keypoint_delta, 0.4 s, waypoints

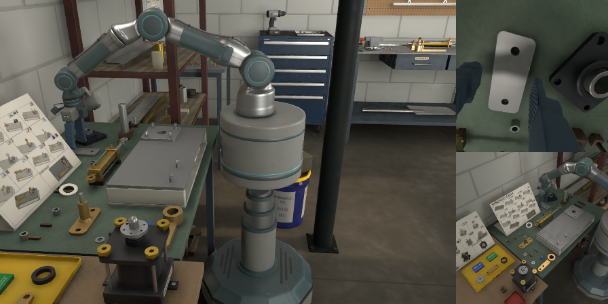R -584 577 1403, 2 100 8, 14 -9 99, 70. Base. Camera 1441, 0 41 91, 100 0 0

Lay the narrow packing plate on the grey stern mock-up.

R509532496500500500495500500 B500500500
